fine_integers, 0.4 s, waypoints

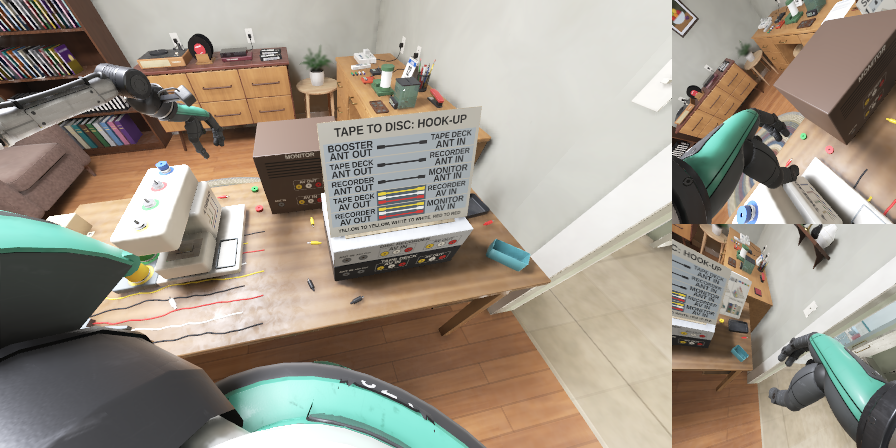R 314 -398 544, 14 -1 -99, 99 0 14, 44, tips 16 17 125, 24 76 125, 6 76 125, -10 40 66, -21 39 59. L 500 548 304, 0 -2 -100, -99 -13 0, 47, tips 15 -16 124, 24 -78 125, 6 -78 125, -10 -40 66, -21 -39 59. Base. Head 20 48. Camera 94 27 644, 59 23 -77, 34 -94 -2
31442,-39777,54432,21419,21499,1450,4358,1553,1749,12451,2423,7618,12522,646,7595,12471,-1017,4038,6612,-2107,3908,5927,49978,54790,30377,23532,-20603,186,4699,1496,-1597,12414,2393,-7782,12530,639,-7809,12496,-978,-3988,6594,-2118,-3926,5928,0,0,0,3493,8380

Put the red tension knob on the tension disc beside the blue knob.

31426,-39797,54428,21420,21504,1455,4402,1554,1729,12451,2422,7625,12521,643,7552,12468,-1030,4050,6540,-2057,3890,5914,55149,52578,30678,24292,-19845,194,4684,1512,-1625,12415,2391,-7793,12529,637,-7814,12492,-981,-3984,6511,-2097,-3936,5930,-1,-2,-2,3490,8379
